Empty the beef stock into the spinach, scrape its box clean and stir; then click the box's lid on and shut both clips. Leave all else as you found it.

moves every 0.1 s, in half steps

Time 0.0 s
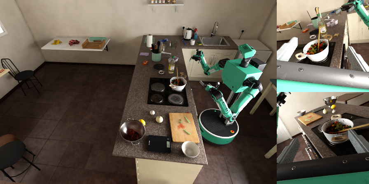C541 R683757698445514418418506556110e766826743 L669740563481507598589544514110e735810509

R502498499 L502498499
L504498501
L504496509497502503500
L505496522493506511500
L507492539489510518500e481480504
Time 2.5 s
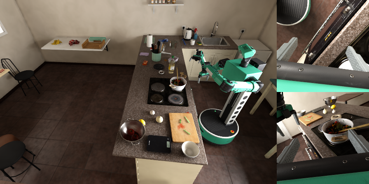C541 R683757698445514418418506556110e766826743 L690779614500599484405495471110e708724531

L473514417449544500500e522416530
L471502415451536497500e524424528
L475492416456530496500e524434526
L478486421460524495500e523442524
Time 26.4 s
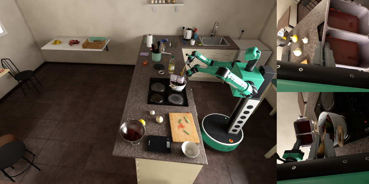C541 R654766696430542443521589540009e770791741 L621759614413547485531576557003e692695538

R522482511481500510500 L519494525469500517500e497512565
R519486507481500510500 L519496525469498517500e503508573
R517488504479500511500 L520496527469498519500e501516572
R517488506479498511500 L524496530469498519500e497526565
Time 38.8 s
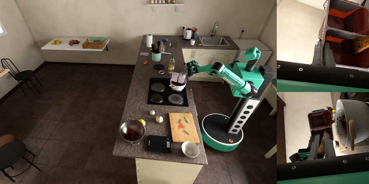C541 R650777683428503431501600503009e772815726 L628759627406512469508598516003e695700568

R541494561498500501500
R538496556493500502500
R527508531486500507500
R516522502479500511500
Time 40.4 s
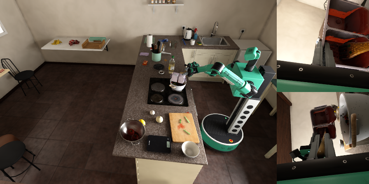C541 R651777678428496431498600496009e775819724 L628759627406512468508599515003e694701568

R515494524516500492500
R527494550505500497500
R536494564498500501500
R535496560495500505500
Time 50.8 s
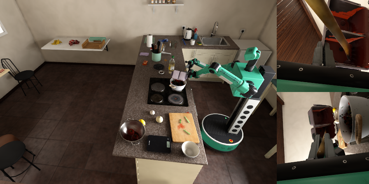C541 R653771682429505430501600506009e774809732 L636759642410462477476585453003e699714589

R493454476521500491500 L504498499502500500500
R497466487518500492500
R504480499516502492500
R506486508516502492500 L507496504
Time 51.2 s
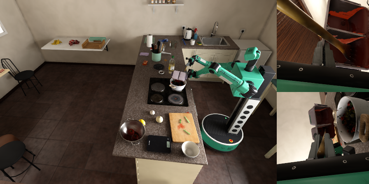C541 R653763680429519432507598520009e770798737 L636759642410463476477586454003e699714589

R508488510519500490500
R509486513523500489500
R513488515526500488500
R517510525514500491500
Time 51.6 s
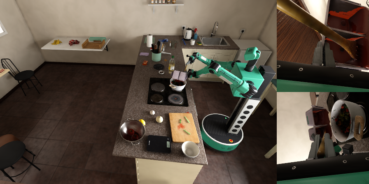C541 R654759684431532435513594532009e769791741 L636759642410464476477586454003e699714589

R519538533500500500500
R519550540486500507500
R517542539477500511500
R514534534472500514500
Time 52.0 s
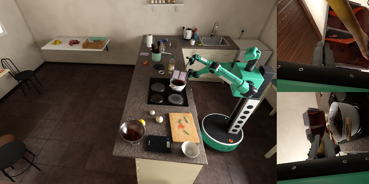C541 R658769692429520432508598520009e778797741 L636759643410463477476586454003e699714590

R513536530470498513500
R512536526470498515500
R508536525470500515500
R507536520470500515500
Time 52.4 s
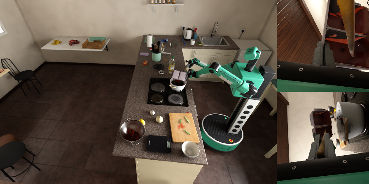C541 R660777698428497430497600499009e785811734 L636759643410463477476586454003e699714589

R503532511472500514500
R485516478481500510500
R466494445
R456482428
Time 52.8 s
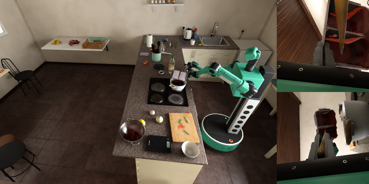C541 R655779693429485431491599488009e782821725 L636759643410463477477586454003e699714589

R459478430502500499500e450494486
R475464451512500493500e459466515
R490450473526502488500
R496438481528502486500
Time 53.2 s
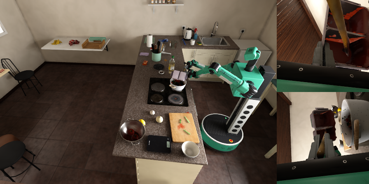C541 R650772684428500430498600501009e775813729 L636759642410462477476585453003e699714590

R495438478528500486500
R490440473528500488500
R490444473526502488500
R496460483521502489500
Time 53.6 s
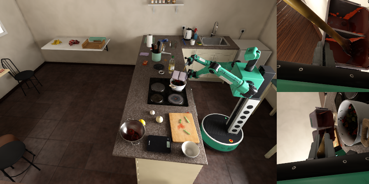C541 R648760681430521432508597522009e767794738 L636759642410463476477585453003e699714589

R503476497516502492500
R507488506516502494500
R506490510518502492500
R505488512523502489500
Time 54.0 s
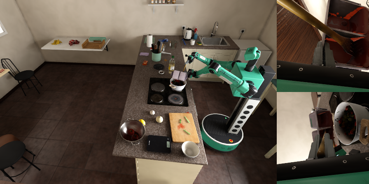C541 R649757682430529435512595530009e765787741 L636760643410464477477586455003e699714589

R507490514526502488500
R513512524514502491500
R520536529502500499500
R515534522498500501500
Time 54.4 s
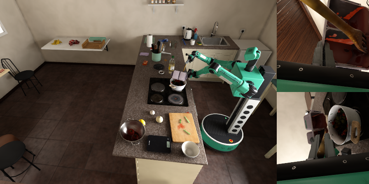C541 R652760688431536437515592536009e767784743 L636759643410463476477586454003e699714589

R509516506
hold
hold
hold
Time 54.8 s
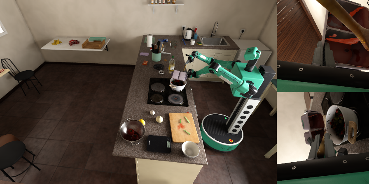C541 R652761688431537437516592537009e769785743 L636759642410463477476586454003e699714589

R502496499500500500500
R504500501498500500500
R514514512488500505500
R526530527474498512500
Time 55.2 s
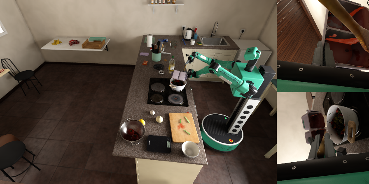C541 R653762689431534436515593534009e771786744 L636759643410463477477586454003e699714590

R533542533467498517500
R532546530465500518500
R529548524465500518500e550590465
R524546518465500516500e538594452
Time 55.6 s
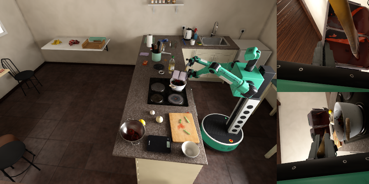C541 R660773697428506430501600507009e784802740 L636759643410463477476586454003e699714590

R521548513465500516500
R519542507467500517500
R504524474477500511500
R486498439
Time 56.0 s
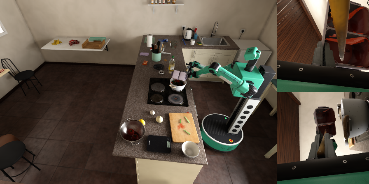C541 R662780695428486432492599488009e789819729 L636759643410463477476586454003e699714589

R477484418
R477480418502500500500
R484474439511498497500
R491462461523496489500
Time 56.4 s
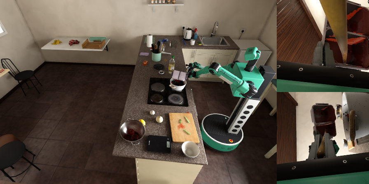C541 R657776682427492432495600494009e783816730 L636759642410462476476585453003e699714589

R495454470528496486500
R494454472528496486500
R498462483521496489500
R505476497517496490500
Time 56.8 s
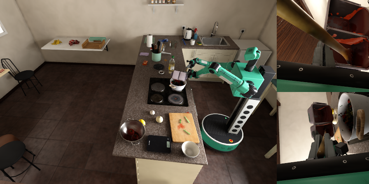C541 R656768679427510432503599512009e778798741 L636759642410463476477585453003e699714589

R509486506516496492500
R512486511519496490500
R515484514524496487500
R519484517526498486500
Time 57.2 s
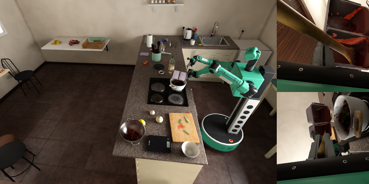C541 R658764682429522434509597523009e778791744 L636760643410464476477586454003e699714590

R519506523516498492500
R515534532502498499500
R494532550491498504500
R470508567486498505500
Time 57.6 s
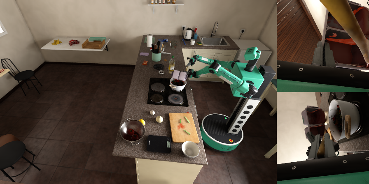C541 R658769691429521432508597522009e782791745 L637759643410463477476586454003e699714589

R456490572482500508500
R454488571479500509500
R454488571479502511500
R455488565481502512500
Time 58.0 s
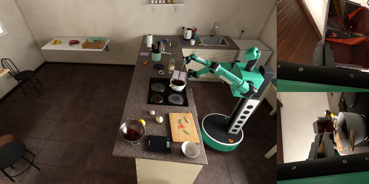C541 R648767707429506430501600507009e775797740 L636759643410463477476586454003e699714589

R461492524488502507500
R468494472
R473494442e466510477
R476494439
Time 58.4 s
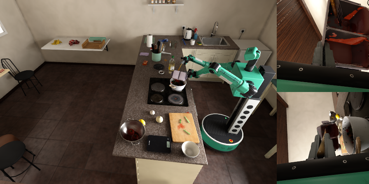C541 R641766702428502431499600504009e768799736 L636759643410463477476586454003e699714589

R476498439
R477498443
R481486452509500496500
R487472462518500492500
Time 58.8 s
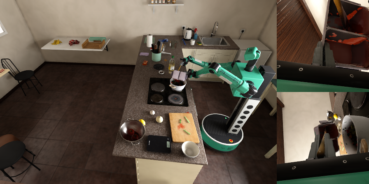C541 R636766692428506431501600507009e762798734 L636759642411462476476585454003e699714590

R488464464521500489500
R488468464521500489500
R494472480518500492500
R501480496514502493500
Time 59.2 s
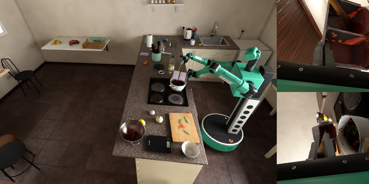C541 R634760687430523433509597524009e757786736 L636759642411463475477585453003e699714590

R507488506514502493500
R508488510518500492500
R508486510523500489500
R509486513526500488500
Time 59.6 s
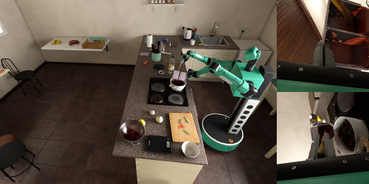C541 R635756690431535436515592535009e756779738 L636760643410464476478586454003e699714589

R514508520514500493500
R518534529502500499500
R515532524498500501500
hold
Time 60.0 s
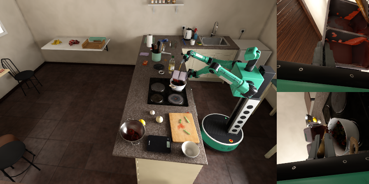C541 R638761695432537437516592537009e759779740 L636759643410463477476586454003e699714590

R503498497
hold
hold
hold
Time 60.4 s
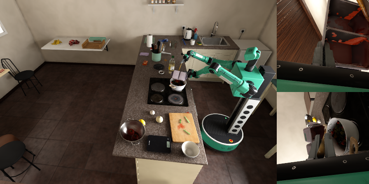C541 R638761695432537437516591537009e759779741 L636759642410463477476586454003e699714589

hold
R500498498
R500498498
hold
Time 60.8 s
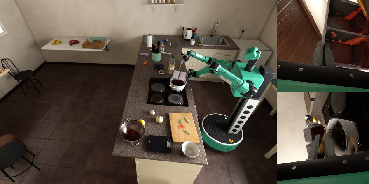C541 R638761695432537437516592537009e759779740 L636759643410463477476586454003e699714590

hold
hold
R518504519488500507500
R531510540474500512500
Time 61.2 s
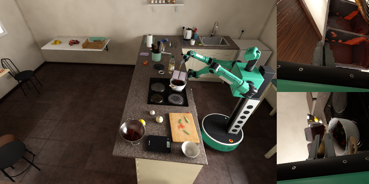C541 R639762698431532436513594532009e761781741 L636759642410463477476586454003e699714590

R537516552468500515500
R534516547468500515500
R531518540468500515500
R526516529470498515500
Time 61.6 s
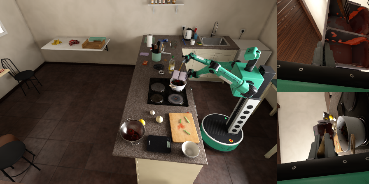C541 R646766708428509431503600509009e772792741 L636759643410463477476586454003e699714590

R510510494481498510500
R491502459493500504500
R481496436
R481496436
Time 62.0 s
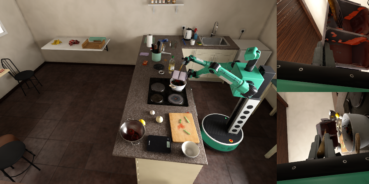C541 R644767700428502430500600504009e771798738 L636759643410463477476586454003e699714589

R482496438
R483494440
R486486447509498496500
R489474460521496491500
